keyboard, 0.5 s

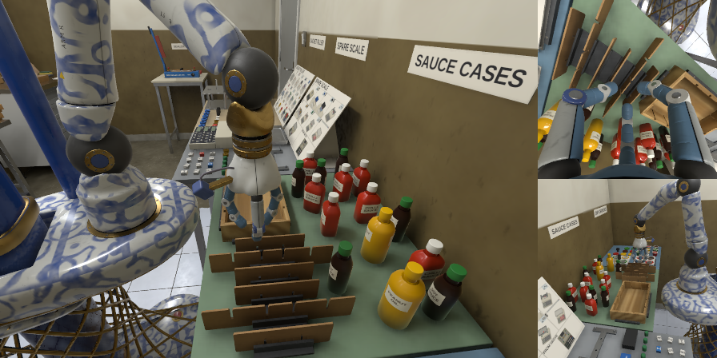R -25 309 340, 0 100 0, -18 0 98, 34, tips 0 -25 147, 22 12 147, -22 12 147. Base. Camera 465, 0 53 85, 100 0 0

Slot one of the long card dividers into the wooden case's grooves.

> d27 f47 w23 e4
